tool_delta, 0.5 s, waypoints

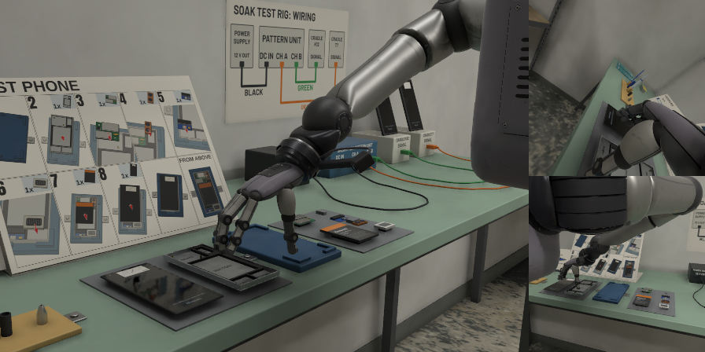R 2 244 715, -8 98 -19, -83 -17 -53, 81, tips 13 -10 103, 18 89 104, 3 90 105, -11 90 102. Base. Camera 310, 0 21 98, 100 -2 0

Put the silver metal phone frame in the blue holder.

R417518464515446468500t500500500i500500500m500500500r500500500 B500500500
